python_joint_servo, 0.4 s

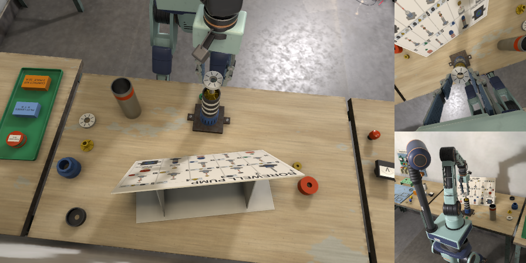R joints -15 11 0 119 0 50 21, 409 101 246, 0 0 -100, -10 -99 0, 47. Torso joints 367. Base. Camera 799 93 784, -40 -3 -92, -10 99 1
arm.servo_j([-0.259, 0.200, 0.002, 2.077, 0.000, 0.868, 0.365])
arm.gripper.move(0.047)
torso.move(0.367)
base.move(0.000, 0.000, 0.000)

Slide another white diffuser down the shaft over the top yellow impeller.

arm.servo_j([-0.255, 0.274, 0.002, 2.126, 0.006, 0.741, 0.365])
arm.gripper.move(0.044)
